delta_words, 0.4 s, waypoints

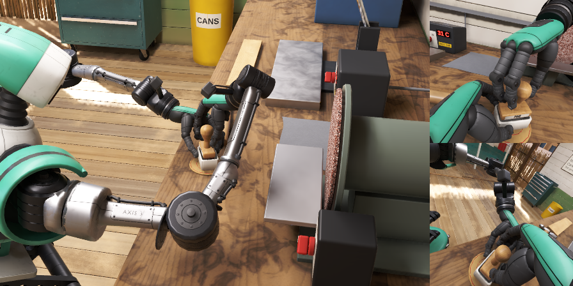R -14 660 1136, -21 98 -2, -48 -9 87, 43, tips 15 18 124, 24 76 125, 6 77 125, -10 41 62, -22 40 56. L -17 715 1160, 28 66 -70, -95 11 -27, 38, tips 15 -19 124, 24 -73 125, 6 -72 125, -10 -43 56, -22 -41 51. Camera 747, 0 51 86, 100 -1 0

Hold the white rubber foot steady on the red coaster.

R right 0 open 4t500496500i500504500m500503500r500500504l500499503 L right 0 close 15t500487498i500506499m500506498r500500500l500500500
